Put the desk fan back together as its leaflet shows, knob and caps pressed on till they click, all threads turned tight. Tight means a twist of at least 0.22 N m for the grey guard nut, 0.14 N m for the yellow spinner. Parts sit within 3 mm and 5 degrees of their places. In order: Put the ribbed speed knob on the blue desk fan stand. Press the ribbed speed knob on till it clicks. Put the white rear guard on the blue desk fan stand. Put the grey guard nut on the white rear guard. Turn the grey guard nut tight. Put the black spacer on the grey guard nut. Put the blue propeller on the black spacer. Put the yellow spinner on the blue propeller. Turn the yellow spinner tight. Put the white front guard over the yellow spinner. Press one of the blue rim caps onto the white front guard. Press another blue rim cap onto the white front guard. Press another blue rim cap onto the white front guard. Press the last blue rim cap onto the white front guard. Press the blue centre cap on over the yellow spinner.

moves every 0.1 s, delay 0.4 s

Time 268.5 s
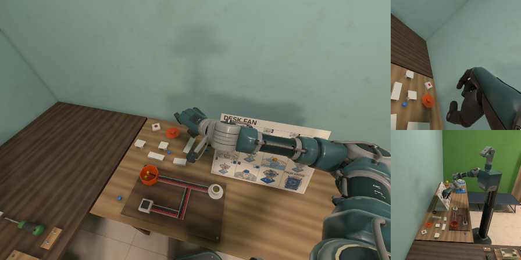C549 R492615353480586547433453557017t517524606i517569607m506543574r490540566l479539560e600586297

hold
hold
hold
R494510500500501500500
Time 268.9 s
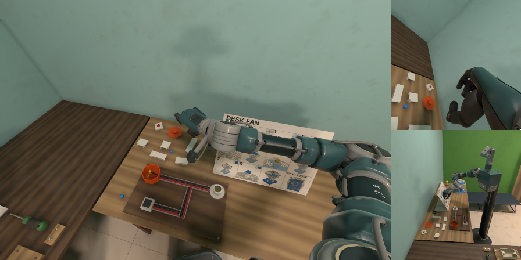C549 R492615353480586547433453557017t517524606i517569607m506543574r490540566l479539560e599587297

R489521503500502501500
R483534508499506504500
R481539513498512508500
R480546515497516512500e469547492
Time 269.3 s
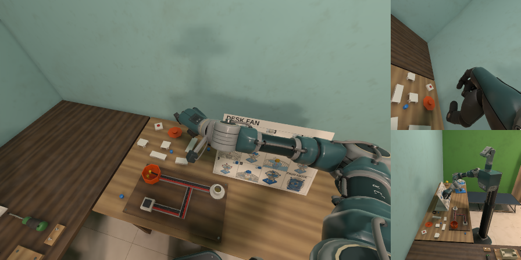C549 R492615354480586547433453557017t517524606i517569607m506543574r490540566l479539560e598587297

R481547516496519514500e466548488
R483548515493521513500e461545487
R484547514489522510500e458538491
R486541513483520503500
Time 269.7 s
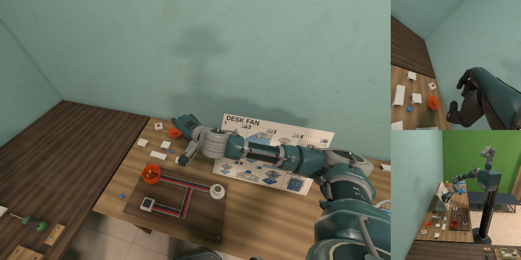C549 R485629358479586547444450566017t517524606i517569607m506543574r490540566l479539560e589603296

R488535513478518497500
R490528512475515493500
R491529509475513491500
R491528508478512490500
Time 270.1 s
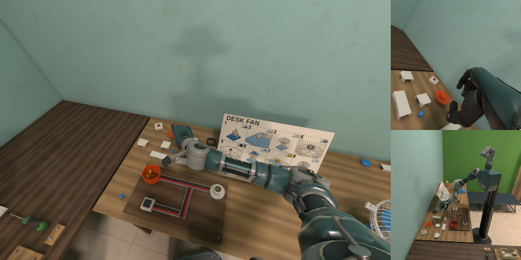C549 R479648364478588542473453584017t517524606i517569607m506543574r490540566l479539560e573617294

R492528507482511491500
R493524504490508495500
R496519502496505498500
R498510500
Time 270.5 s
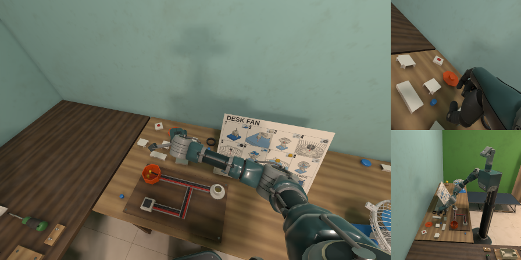C549 R476661367493599513489486598017t517524606i517569607m506543574r490540566l479539560e556617300

R499503500500501500500
hold
hold
hold
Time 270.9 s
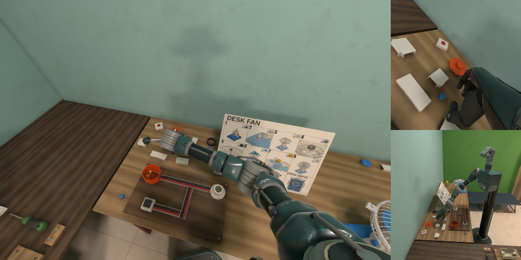C549 R474671369500600500499500600017t517524606i517569607m506543574r490540566l479539560e547617301

hold
hold
R500499499
hold
hold
R500500499
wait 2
R493511499e492499501
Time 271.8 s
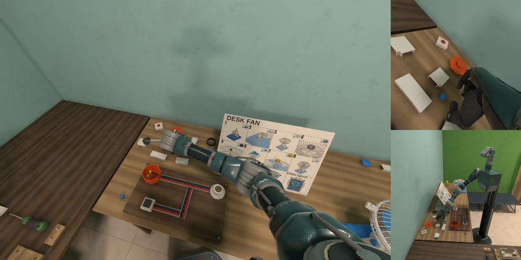C549 R474671369500600500499500600017t517524606i517569607m506543574r490540566l479539560e547617301

R488522499
R489527499
R495525498
R500520498
R500514498
R500507499
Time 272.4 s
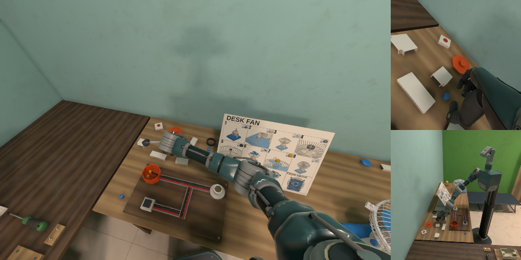C549 R471677369500600499499501600017t517524606i517569607m506543574r490540566l479539560e543618301

hold
hold
R500501499t501505500i500496501
R499498499
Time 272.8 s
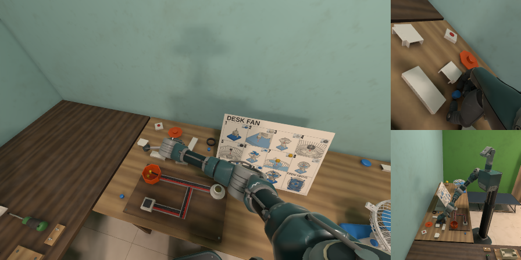C549 R471684369500600500499500600017t517524606i517569607m506543574r490540566l479539560e541620300

R499495499t501503500i500498501
R499494498t500502499i500498499r500500499l500500499
R499494498t500505498i501495497m500500497r500500497l500500498
R499497499t500507498i501493497l501500497
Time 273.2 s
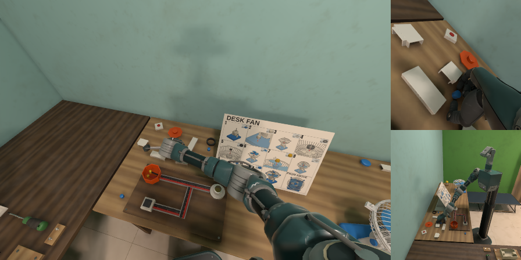C549 R471684369500600500499500600012t517528606i517566607m506543574r490540566l479539560e541620300

Rt500498501i500501501m500500501r500500501l500500501
Rt500499501i500500501m500500501r500500501l500500501
Rt500503500i500497500m500501498r500501498l500501499
Rt501507498i501493498m500500497r500500497
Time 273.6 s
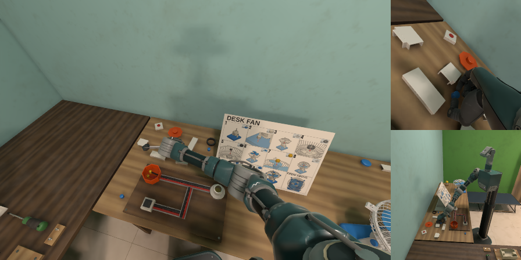C549 R470682369500600500499500600005t517533604i518562605m506543571r490540564l479539558e541619300

Rt500500501i500500502m500500503r500500502l500500501
Rt500501500i500500501m500500504
Rt500504498i500497498m500501500r500501500l500500499
Rt501507496i501493496m500500497r500500497
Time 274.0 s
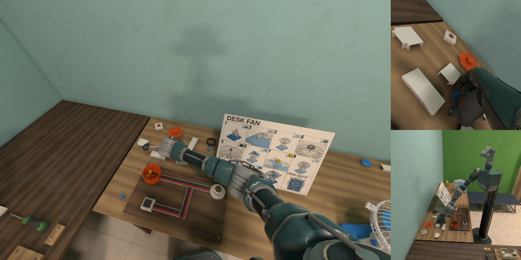C549 R470682369500600500499500600004t518534605i518561606m507543570r490540562l479540557e541619300

Rt501506497m500500497l501501497
Rt501507497i501493497m500500497r500500497l501501498
Rm500500497r500500497l501501498
R500496499m500500497l500500498
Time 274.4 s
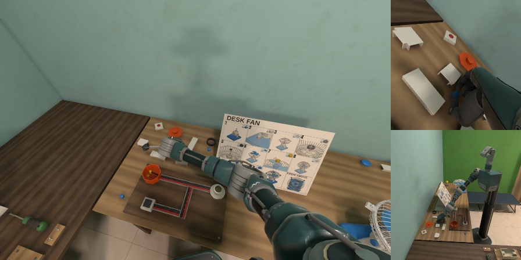C549 R470682369500600500499500600003t517534605i518561607m507544571r490541563l478539557e541619300

R500491498t501508497m500500497r500500497l500500498
R502483497501497500500
R505479496502493500500i502492497m500500497r499501498l500501498e520495505
R507479495506484502500e533494503
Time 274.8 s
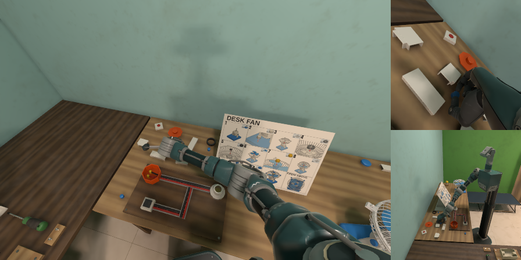C549 R470682369500600500499500600003t518534605i518561607m507544568r491540560l479540554e541619300

R507482494510476504500
R507485493514472504500i501492496m500501498r500501499l500501499
R506487492517472504500
R506487492519472503500
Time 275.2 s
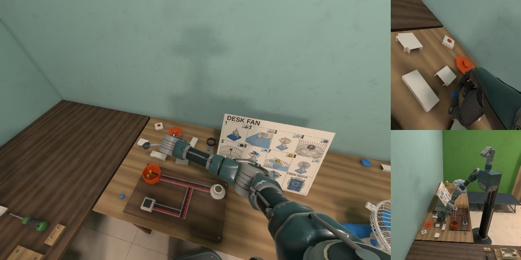C549 R472674368499600504489496599003t518534606i519560608m507544564r490541558l479541552e549618301

R507488492520473502500r500501499
R509486491523476502500
R512484488523480502500
R521475483517488501500e537494482
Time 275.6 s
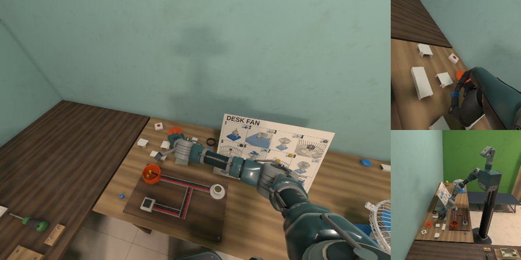C549 R474669367489597524453474584003t518534606i519560608m507545562r490542557l478542551e566616298

R530467479508496499500
R533468477502501498500
R531476478500501497500
R525485482499501498500
